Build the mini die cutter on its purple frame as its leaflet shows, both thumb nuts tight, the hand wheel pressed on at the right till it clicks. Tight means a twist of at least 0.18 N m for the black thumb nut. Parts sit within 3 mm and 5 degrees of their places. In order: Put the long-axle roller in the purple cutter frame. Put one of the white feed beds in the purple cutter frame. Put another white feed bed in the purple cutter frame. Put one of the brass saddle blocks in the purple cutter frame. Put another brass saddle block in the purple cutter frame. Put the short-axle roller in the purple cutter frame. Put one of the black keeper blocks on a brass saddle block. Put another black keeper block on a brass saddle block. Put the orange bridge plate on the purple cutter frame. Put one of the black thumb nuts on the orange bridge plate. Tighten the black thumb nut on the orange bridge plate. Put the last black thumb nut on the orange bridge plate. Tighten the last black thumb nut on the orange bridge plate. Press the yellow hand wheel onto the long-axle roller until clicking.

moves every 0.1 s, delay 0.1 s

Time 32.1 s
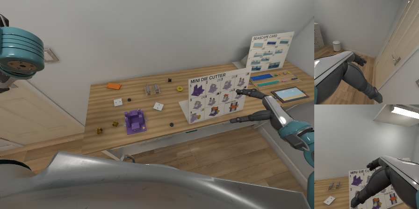C555 R570586309443564551537465586096t515488623i521606624m504606625e584603202 L381565329457562566576486564096t515512623i521394624m504394625e385489275

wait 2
L501501501501499499500
L502503502503498497500
L502505503506497494500e491509498
L503507505508495492500e487514498
L504509506509493489500e486517498
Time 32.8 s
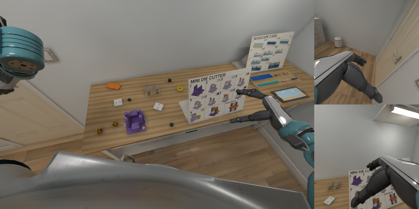C555 R570586309443564551537465586096t515488623i521606624m504606625e584603202 L382566330458560568572477565096t515512623i521394624m504394625e384491274

L506511507511492487500e484519497
L507511508513490485500e482523496
L507512508515487483500e481528495
L506513508515485481500e481532494
L506513508516482479500e481535493
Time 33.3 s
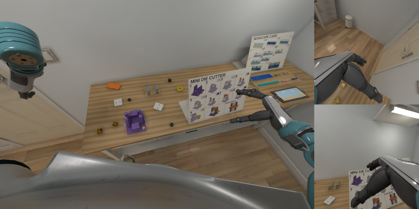C555 R570586309443564551537465586096t515488623i521606624m504606625e584602202 L385572334460556573548445568096t515512623i521394624m504394625e375502273

L507514508517479478500e481539492
L506515508517477476500e483544491
L505515507516475474500e485548489
L504515506515472473500e488549488
L503516505513469471500
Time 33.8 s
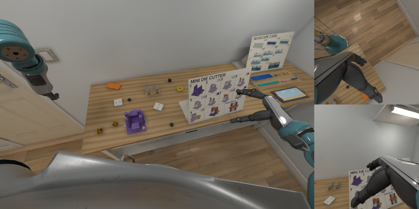C555 R570586309443564551537465586096t515488623i521606624m504606625e585603202 L388580338453554570488418555096t515512623i521394624m504394625e365524268

L502518504512467470500e495555485
L501519502510465469500e500556484
L499520499508463469500
L499521498506462468500
L499523496503462467500
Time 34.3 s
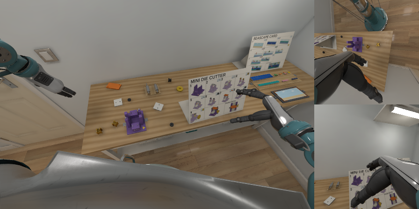C555 R570586309443564551537465586096t515488623i521606624m504606625e585603202 L389590338450572548421439509096t515512623i521394624m504394625e364553260

L499525495501462466500
L500527493499462466500e524552480
L500528491497463467500e529550481
L501528489495464467500e532545481
L502529488493465467500e534539481
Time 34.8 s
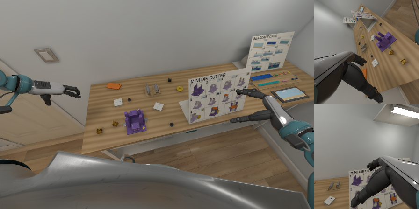C555 R570586309443564551537465586096t515488623i521606624m504606625e585603202 L390605333482597519415494447096t515512623i521394624m504394625e375581250

L504529487492467468500e535535482
L505528486492469469500e536531483
L506528486491471470500e536527484
L507528485491474472500e536523486
L507526486491476474500e534519488
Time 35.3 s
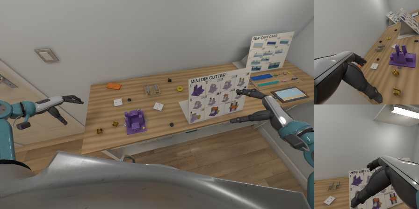C555 R570586309443564551537465586096t515488623i521606624m504606625e584603202 L394621325533594506465518408096t515512623i521394624m504394625e393599240

L508524486491478476500e532516489
L508522487492481478500e530512490
L508519488493484481500e527509492
L508516489493486484500e523507493
L507514491494489486500e519506494
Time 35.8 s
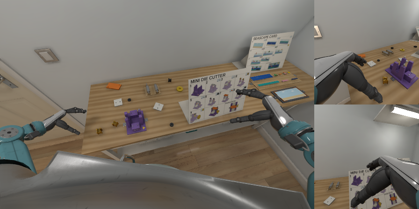C555 R570586309443564551537465586096t515488623i521606624m504606625e584603202 L399631319564576511504510401096t515512623i521394624m504394625e410607234

L505511493496491489500e514504496
L504508495497494492500e510502497
L503505497498497496500e506501499
hold
hold
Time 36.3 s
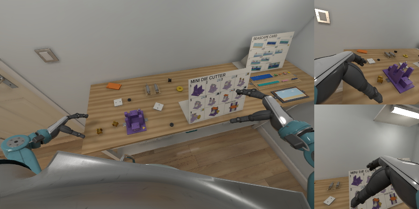C555 R570586309443564551537465586096t515488623i521606624m504606625e584603202 L402636315575564515520500402096t515512623i521394624m504394625e417609232

L500499500500500500500
hold
Li501500500m501500500
Li502500500
Li502500500m502500500
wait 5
B501503493
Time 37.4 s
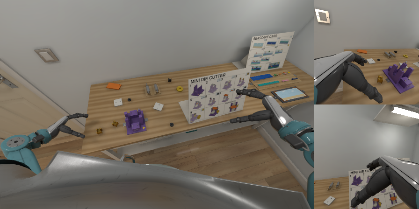C555 R570586309443564551537465586096t515488623i521606624m504606625e584603202 L402636315575564515520500402096t515512623i523394624m506394625e417609232

B504507480
L499501500 B508513466
B512518453
B514522442
B516524435
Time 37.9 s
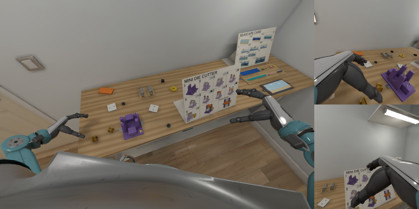C555 R570586309443564551537465586096t515488623i521606624m504606625e586603203 L402636315575564515520500402096t515512623i523394624m506394625e418609229

B517525431
B517526429
B517525431
B516523436
B513520445
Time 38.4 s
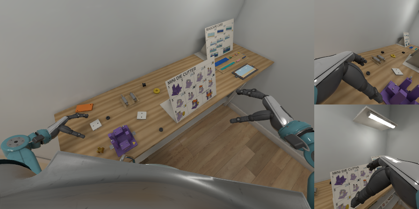C555 R570586309443564551537465586096t515488623i521606624m504606625e587603203 L402636315575564515520500402096t515512623i523394624m506394625e419609229

B510516456
B507511469
B504506484
hold
hold
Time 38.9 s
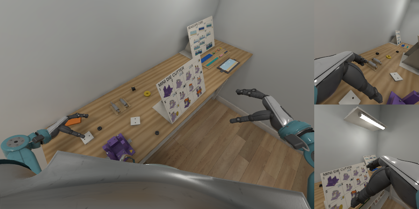C555 R570586308443564551537465586096t515488623i521606624m504606625e585603201 L402636315575564515520500402096t515512623i523394624m506394625e418609232

hold
hold
hold
L502501507500504503500t500498501i501506501m500503500e491498501
L505502515500508507500t500492501i501511501m500508500e482495504
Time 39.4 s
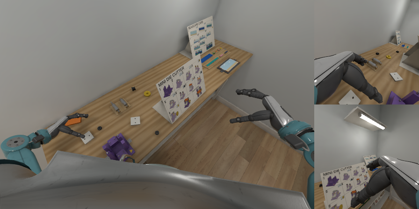C555 R570586309443564551537465586096t515488623i521606624m504606625e584603201 L402636315575565515519500402096t515512623i523395624m506394625e417609232

L507503522500511510500t500488501i500514501m500512500e480496512
L509504526501513512500t500487501i500512500m500512500
L510504528501514513500i500511500m500512500
L510504528502514513500i500511500m500512500
L510505527503514512500t500497498i500511500m500512500
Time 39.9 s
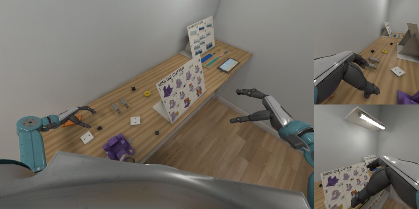C555 R570586309443564551537465586096t515488623i521606624m504606625e584603202 L406638328562579500496503400069t515497626i524414626m506411625e408607240

L510504527503514512500t500493499i500505500m500512500
L510504527504514512500t500490500i500505500m500505500
L510504527505514512500t500489500m500504500
L510505526506514512500t500497500i500504500m500502500
L510504526507514512500t500488499i499508499m500509499
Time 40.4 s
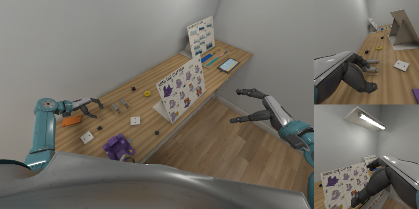C555 R570586309443564551537465586096t515488623i521606624m504606625e584603202 L411641340544589493471506404049t515487625i524424626m506423625e404605255

L510505526507514511500t500498500i500500499m500501500
L510505526507514510500t500493499i500502499m500503499
L510505525508514510500t500501500i501496500m500497500
L510504524509515509500
L510505524509515508500
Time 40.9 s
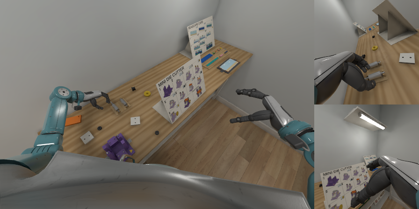C555 R570586309443564551537465586096t515488623i521606624m504606625e584603202 L416644355522597497443511419039t515480624i524426625m506427625e404601269

L509507524509514508500
L509511520508512507500
L508515515507510506500
L506517507504506504500
L504515501502502501500
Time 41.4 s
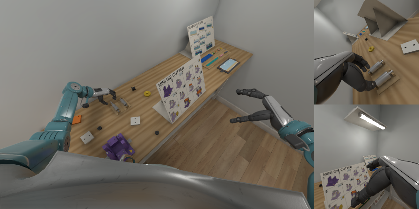C555 R570586309443564551537465586096t515488623i521606624m504606625e584603202 L421650366510599508424513436041t515481624i524425625m506425625e407598280

L502509499
hold
hold
L500500500
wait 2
L501506498
L503513497500499500500
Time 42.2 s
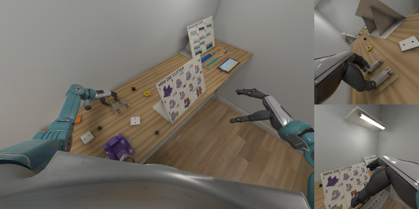C555 R570586309443564551537465586096t515488623i521606624m504606625e584603202 L421654366510599509424513436041t515481624i524425625m506425625e408598280

L505519496
L505522495500499501500
L503521496
L502518498
L501513500
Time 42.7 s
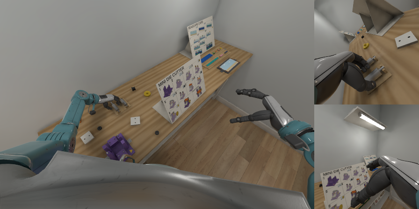C555 R570586309443564551537465586096t515488623i521606624m504606625e584603202 L423662364510599509425513435041t515481624i524425625m506425625e411600280

L500508501
L500504500
hold
hold
hold
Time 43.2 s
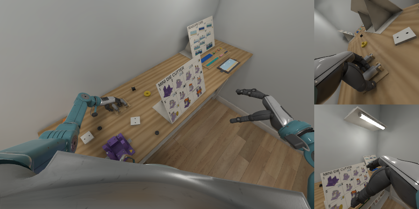C555 R570586309443564551537465586096t515488623i521606624m504606625e584603202 L424667364509599509425513435041t515481624i524425625m506425625e412599281

Lt500495500i500504500m500504500
hold
Lm500504500
Lt500496500i500504500m500504500
Lm500504500
Lt500497500i500503500m500504500
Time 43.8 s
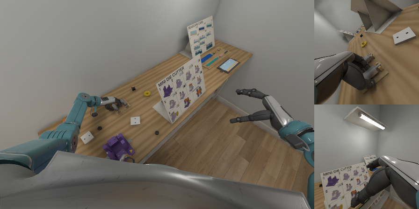C555 R570586309443564551537465586096t515488623i521606624m504606625e584603202 L424667364509599509425513435030t515475624i524430625m506431625e412599281

Lt500496500i500504500m500504500
Lm500499500
Lt500496500i500504500
Lt500499500i499499500
Lt500493498i499503499m500505499
Lt501485495i498508498m500510497
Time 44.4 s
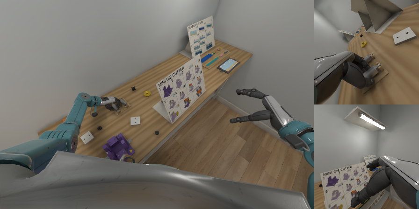C555 R570586309443564551537465586096t515488623i521606624m504606625e584603202 L424667364509599509425513435024t516471624i524433625m506432625e412599281

Lt502479493i498512497m500512496
hold
Lt502480493i499512497m499511496
Li499511497
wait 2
L499486500
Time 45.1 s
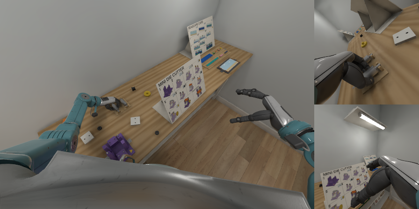C555 R570586309443564551537465586096t515488623i521606624m504606625e584603202 L424667364509599509425513435020t516469624i524435625m506434625e412599281

L500474498500501500500
L504469489500507500500
L509472480499513499500
L511478475500517499500
L511484474500518500500e495502489
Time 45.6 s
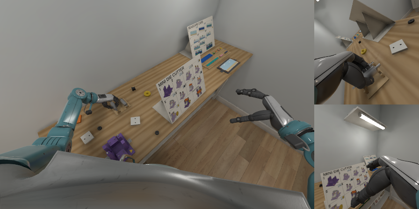C555 R570586309443564551537465586096t515488623i521606624m504606625e585603202 L426655358510599507417513445020t516469624i524435625m506435625e408601276

L511488474500518500500e496502491
L512488474500518499500
L512488473499519499500
L511488473499518499500
L511488473500518500500
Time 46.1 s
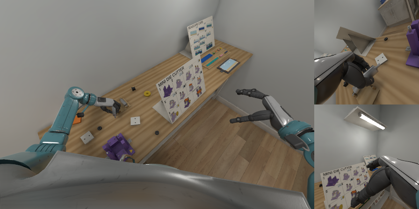C555 R570586309443564551537465586096t515488623i521606624m504606625e584603202 L431648344512599503404513476020t516469624i524435625m506435625e405601270

L511488474500518500500
L511488474500518499500
L512488474499518499500
L512488474499518500500
L511488474500518500500
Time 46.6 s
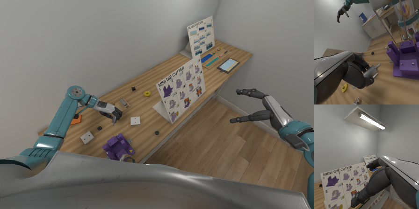C555 R570586309443564551537465586096t515488623i521606624m504606625e584603202 L437643330513599500401513505020t516469624i524435625m506435625e401601266

L510488473500518500500
L510488473499518499500e486492498
L508491473499518499500t501480493e478486500
L505493473500518500500e479486499
L502494472500518500500e481486499
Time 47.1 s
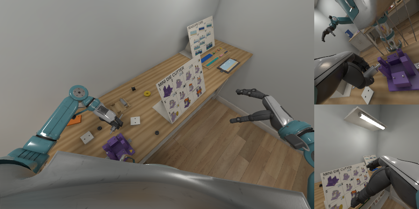C555 R570586309443564551537465586096t515488623i521606624m504606625e584603202 L442637314512599495410513541020t515469624i524435625m506435625e395597264

L500496470499518499500e484487497
L498499470499518499500e485488496
L497501470500518500500e484487497
L496507474500515500500e489491497
L497513479499512500500e496497495
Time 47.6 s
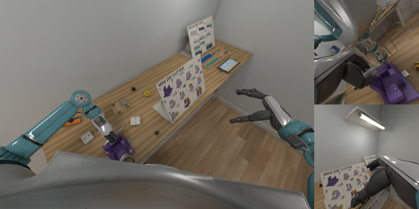C555 R570586309443564551537465586096t515488623i521606624m504606625e584603202 L441636298509599492428512568020t515469624i524435625m506435625e386591262

L498516488499507500500
L500514497
L500508500
L500502501
hold
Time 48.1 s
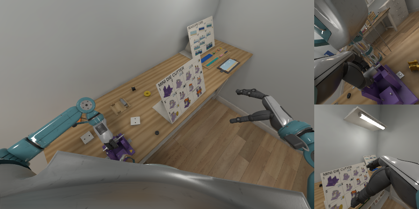C555 R570586309443564551537465586096t515488623i521606624m504606625e584603201 L440643294509599490434513574020t515469624i524435625m506435625e385591261

hold
hold
L501507500500501500500
L502515500499502501500
L501522500
L501526500500501500500
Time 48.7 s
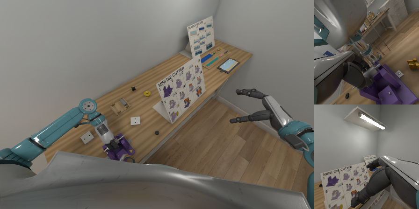C555 R570586309443564551537465586096t515488623i521606624m504606625e584603202 L440647294508599489435513575020t515469624i524435625m506435625e387592262

L500526500
L500521500
L500514500
L500509500
L500504500
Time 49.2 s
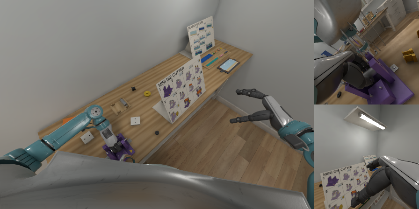C555 R570586309443564551537465586096t515488623i521606624m504606625e584603201 L441659294508599489436513575020t515469624i524435625m506435625e391595262

hold
hold
hold
L499500500
L499502500
L500503500500500501500
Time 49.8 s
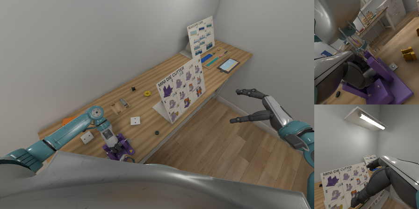C555 R570586309443564551537465586096t515488623i521606624m504606625e584603201 L440660294508599489436513575020t515469624i524435625m506435625e391596262

L500503500
L500499500500500500500
hold
hold
hold
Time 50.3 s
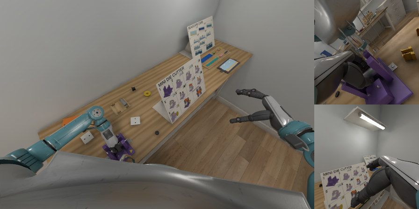C555 R570586309443564551537465586096t515488623i521606624m504606625e584603201 L441661294507599489436513575020t515469624i524435625m506435625e391596262

Lt500480493
hold
L500500500t500482494i499510497m500509497
Lt500492498i500504499m500504499
Lt501500500i500499500m500500499
Lt500501500m500499500
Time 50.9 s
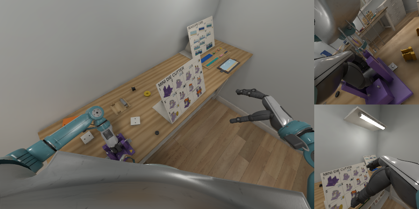C555 R570586309443564551537465586096t515488623i521606624m504606625e584603202 L441661294507599489436513575020t515469624i524435625m506434625e391596262

Lt500502500i500498500m500498500
Lt500502500i500498500m500497500
hold
Lt500503500
Lt500504500m500497501
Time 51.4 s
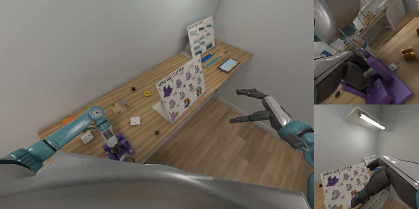C555 R570586309443564551537465586096t515488623i521606624m504606625e584603202 L441661294508599489436513575023t515470624i524432625m506433624e391596262

hold
Lt500505500i500498500
Lt500506501
Lm500496502
Lt500507501
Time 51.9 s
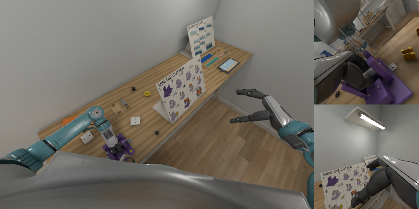C555 R570586309443564551537465586096t515488623i521606624m504606625e584603202 L441660294508599489436513575023t515470623i523432625m506433624e391596262

Lt500507501
Li500498500
hold
Lt500508502m500495502
L500500501t500511502i500495501m499492502
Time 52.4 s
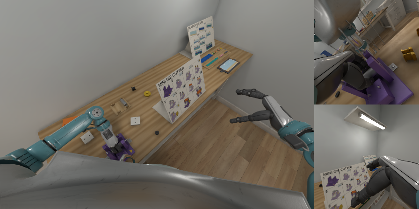C555 R570586309443564551537465586096t515488623i521606624m504606625e584603202 L441660294508599489436513575024t515471623i523431625m506433625e391596262

L500489500t500520501i500488501m500485501
L500475501t500529500i500481500m500477500
L499461502501498500500t501534498i500481500m501480499
L500454503500496500500t500520498i500486499m501487499
L501464505500490500500t500504500i500494500m501496500
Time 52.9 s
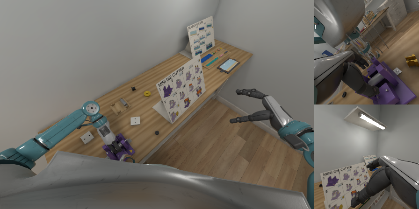C555 R570586309443564551537465586096t515488623i521606624m504606625e584603201 L441648294507599491434512574077t516502624i523411626m506409625e388593262

L502479509500484500500t499495501
L502491511500482500500t500494501
L502496512500481501500
L502498512500481501500
L502500512501481500500
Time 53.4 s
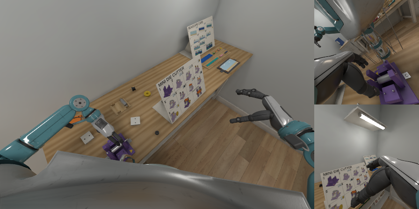C555 R570586309443564551537465586096t515488623i521606624m504606625e584603201 L441640299508599493417511554077t515499624i523407625m507407625e384590259

L502500512501481500500
L502500512501481501500
L502500512501481501500e503505488
L502500512501481501500
L502500511500481501500
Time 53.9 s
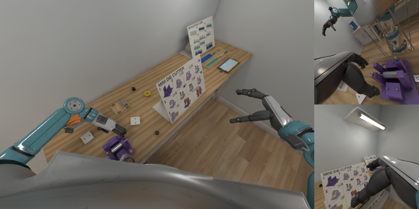C555 R570586309443564551537465586096t515488623i521606624m504606625e584603201 L443639306509600497403509522077t515499624i523407625m507407625e384591254

L502500512500481500500
L502501512501481500500
L503502511501481501500
L504502511500481501500
L503502511500481501500
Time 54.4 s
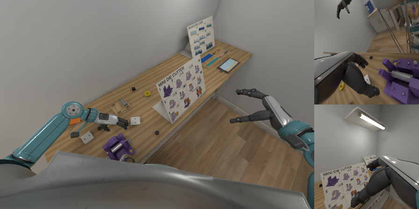C555 R570586309443564551537465586096t515488623i521606624m504606625e584603202 L444640313508600501402508483077t515499624i523407625m507407625e385593248

L503503511500481501500
L504503511500481501500
L505504511500481501500
L504504511500481501500e518513492
L504504511500481501500e521514492
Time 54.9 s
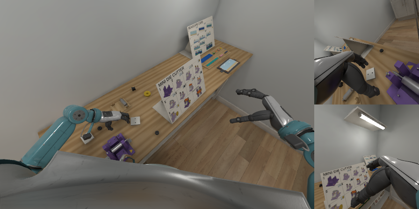C555 R570586309443564551537465586096t515488623i521606624m504606625e584603202 L446642319505600502414506450077t515499624i523407625m507407625e391598244

L504504511500481501500
L505504511500481501500
L505505511500482501500
L505505510499482501500
L504505510499481501500
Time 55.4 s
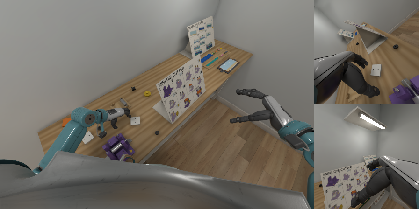C555 R570586309443564551537465586096t515488623i521606624m504606625e584603202 L448644325503600503436504423077t515499624i523407625m507407625e402605241

L504504511500481501500
L504504511500481501500
L505504511500481500500
L505504511499481500500e522506504
L504504511499481501500e511503508
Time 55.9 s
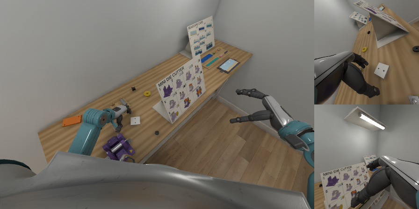C555 R570586309443564551537465586096t515488623i521606624m504606625e584603202 L451646331502600502468503405077t515499624i523407625m507407625e418610240

L504505511499481501500e506501511
L505506511500481501500e505501512
L505507511500482500500e506502513
L505510510499483500500e507502513
L506514508499486500500e506501512
